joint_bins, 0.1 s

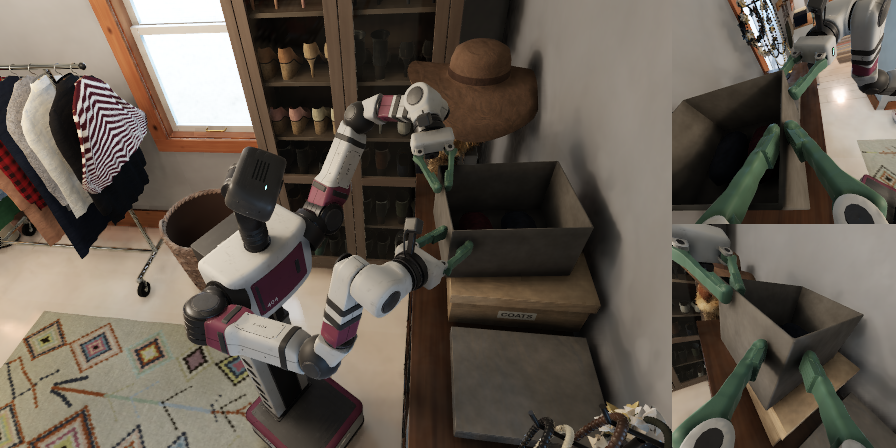R joints 94 3 84 68 -83 0, 512 149 1578, 14 97 -21, 99 -14 1, 42. L joints 17 135 87 -1 59 -52, 429 252 1607, 64 -63 -43, -72 -69 -7, 3. Torso joints 926. Camera 725 -377 2193, -49 50 -71, 77 63 -9

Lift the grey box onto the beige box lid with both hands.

128 128 128 128 128 128 157 129 128 128 127 128 129 0 128
